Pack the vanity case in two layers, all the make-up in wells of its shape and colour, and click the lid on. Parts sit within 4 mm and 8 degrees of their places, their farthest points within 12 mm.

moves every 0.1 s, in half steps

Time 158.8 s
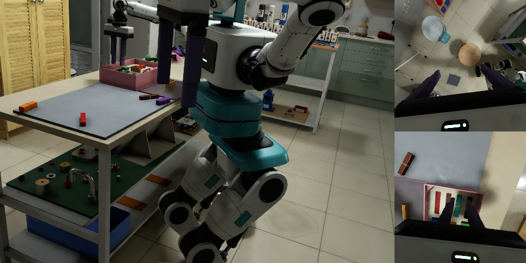C523 R417603668499600498408500539035e490552682 L494553408500600500462500593128e561506436

R447506408494496502500
R447508404492496503500
R447506404492496503500
R447506404492496503500e436510469
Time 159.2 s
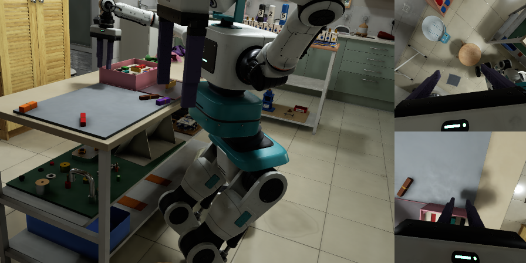C523 R406605647497600492407500536035e476556677 L494553408500600500462500593128e561506436

R445506403494496504500e437506465 Le502496498
R447508404494498504500
R445506403492498503500
R447508404492496503500
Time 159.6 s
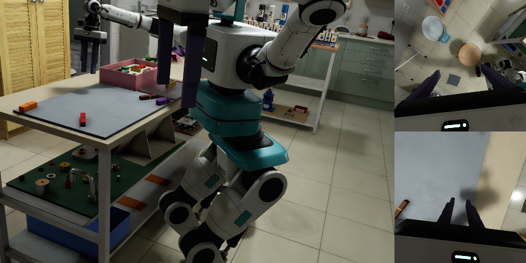C523 R394606626496599487406501534035e462557668 L494553408500600500462500593128e561505436

R447506404492496503500
R447506404492496503500
R447506404494496506500
R447506404494496506500
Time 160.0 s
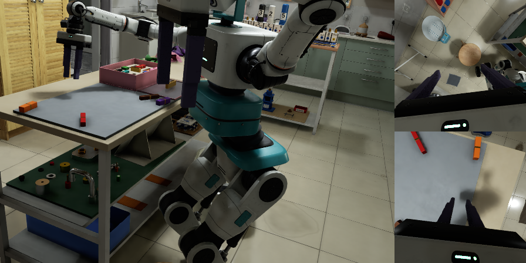C523 R382608604494598481405500531035e449560655 L494553408500600500462500593128e561505436

R445506403492498503500
R445506405492498503500
R447506404494496504500
R449506406494496504500
